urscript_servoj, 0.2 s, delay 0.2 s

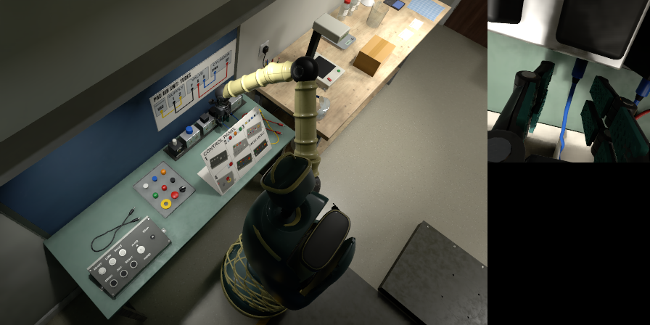R joints 150 28 5 111 -39 -45 24, 676 -355 87, 0 1 -100, -7 -100 -1, 43. Torso joints 555. Base. Camera -24 521 1603, 25 -42 -87, -78 -62 8
servoj([2.6248, 0.4815, 0.0949, 1.9448, -0.6738, -0.7916, 0.4160])
rq_move(158)
set_torso([0.555])
set_base([0.000, 0.000, 0.0000])

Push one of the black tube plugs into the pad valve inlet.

servoj([2.6649, 0.3765, 0.1642, 1.9606, -0.5629, -0.8267, 0.5771])
set_base([0.000, 0.000, -0.0003])
